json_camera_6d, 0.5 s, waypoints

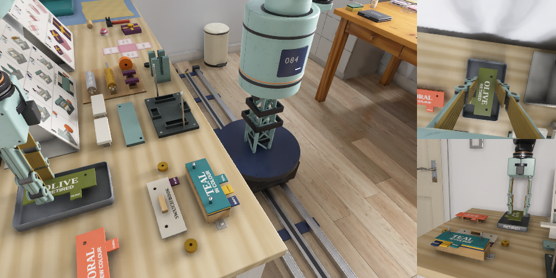R -378 101 611, -1 74 68, -36 -63 68, 55. Camera 552, 1 -74 -68
{"arm": {"position": [-0.378, 0.101, 0.611], "rotation": [-0.931, 0.239, -0.275, -0.364, -0.632, 0.684], "gripper": 0.055}}

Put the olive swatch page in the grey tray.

{"arm": {"position": [-0.375, 0.122, 0.628], "rotation": [-0.931, 0.241, -0.275, -0.365, -0.632, 0.684], "gripper": 0.044}}
